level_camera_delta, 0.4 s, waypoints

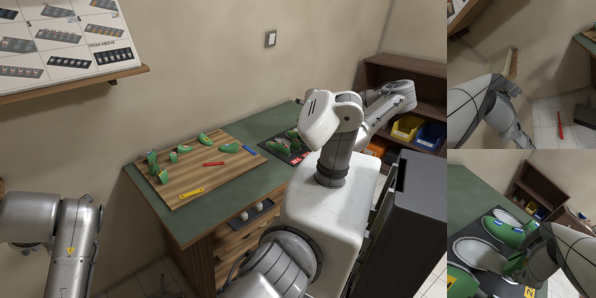R 477 695 1214, 0 100 0, 80 0 60, 29, tips 15 26 134, 25 72 135, 7 71 135, -11 47 60. L -394 511 353, 0 100 0, 84 0 -54, 104, tips 9 10 133, 25 -112 135, 7 -113 135, -11 -113 131. Base. Camera 761, -1 56 83, 100 3 0

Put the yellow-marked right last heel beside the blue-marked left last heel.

R498502498500500500486t501526492i499488497m499487495r500499500 L500500500500500500500 B500500500
